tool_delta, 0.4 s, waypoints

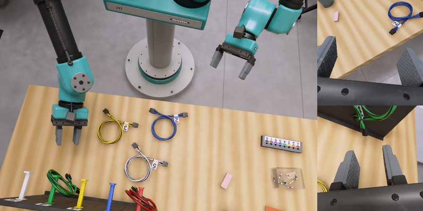R -272 704 129, -16 46 -88, -85 -52 -12, 38. L 228 679 355, -42 45 -79, -71 38 60, 94. Camera 868, 0 95 32, 100 0 0

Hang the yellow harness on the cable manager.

R462441491513463535500 L500500500
